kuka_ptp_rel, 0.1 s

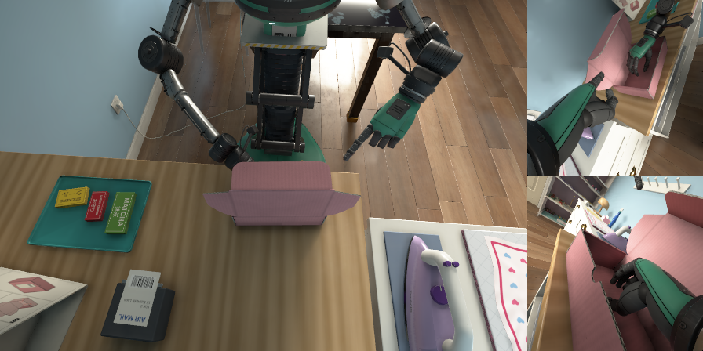R joints 50 30 -69 79 99 -24 -51, 537 35 827, 20 40 -90, 40 80 44, 28, tips 15 25 124, 21 68 125, 4 69 125, -13 70 122, -28 71 110. L joints 14 45 1 123 63 -84 -10, 440 245 985, 2 -2 -100, -79 61 -3, 0, tips 32 -83 88, 27 -149 90, 5 -40 64, -10 -37 59, -21 -38 54. Torso joints 293. Base. Camera 861 28 1551, -47 -6 -88, -10 99 -2

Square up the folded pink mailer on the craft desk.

R: PTP_REL {A1 -0.02, A2 -0.05, A3 0.06, A4 -0.10, A5 0.10, A6 -0.06, A7 -0.14}
R: GRIP(44.2)
L: PTP_REL {A1 0.81, A2 -0.68, A3 -0.49, A4 -4.37, A5 0.77, A6 2.17, A7 -4.36}
L: SET_index({index_x -0.1, index_y 1.2, index_z 1.2})
